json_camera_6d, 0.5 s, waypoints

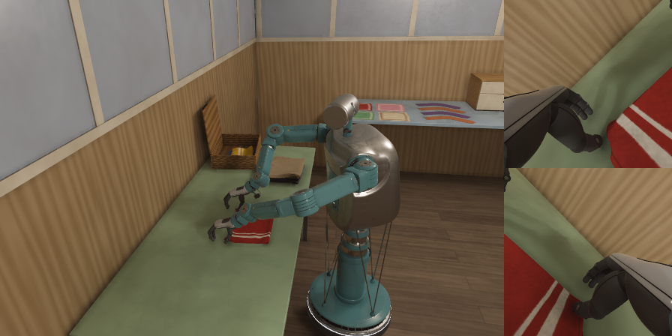R -98 207 1944, -21 87 45, -97 -25 2, 40, tips 14 19 124, 21 74 126, 4 74 125. L -147 325 1701, -20 87 46, 96 27 -9, 41, tips 13 -18 124, 21 -74 125, 4 -75 125. Base. Camera 1040, -3 -90 -43
{"right": {"position": [-0.098, 0.207, 1.944], "rotation": [-0.130, 0.429, -0.894, -0.969, -0.246, 0.023], "gripper": 0.040, "thumb": [0.014, 0.019, 0.124], "index": [0.021, 0.074, 0.126], "middle": [0.004, 0.074, 0.125]}, "left": {"position": [-0.147, 0.325, 1.701], "rotation": [0.198, -0.425, 0.883, 0.960, 0.266, -0.087], "gripper": 0.041, "thumb": [0.013, -0.018, 0.124], "index": [0.021, -0.074, 0.125], "middle": [0.004, -0.075, 0.125]}, "base": [0.000, 0.000, 0.000]}

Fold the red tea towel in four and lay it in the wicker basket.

{"right": {"position": [-0.090, 0.193, 1.937], "rotation": [-0.119, 0.428, -0.896, -0.986, -0.159, 0.055], "gripper": 0.037, "thumb": [0.016, 0.021, 0.124], "index": [0.021, 0.072, 0.125], "middle": [0.004, 0.073, 0.125]}, "left": {"position": [-0.138, 0.303, 1.699], "rotation": [0.202, -0.430, 0.880, 0.972, 0.196, -0.127], "gripper": 0.041, "thumb": [0.015, -0.019, 0.125], "index": [0.021, -0.074, 0.125], "middle": [0.004, -0.075, 0.125]}, "base": [0.000, 0.000, 0.000]}
